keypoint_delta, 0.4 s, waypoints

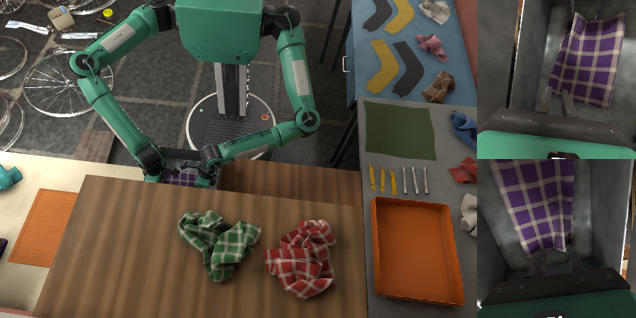R -322 1224 541, 0 100 -2, -14 -2 -99, 40. L -169 1221 497, -32 91 -27, 13 32 94, 20. Base. Camera 1277, -1 88 47, 100 1 0

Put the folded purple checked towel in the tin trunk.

R498450501504500498504500498 L510450510500501504500499496 B500500500
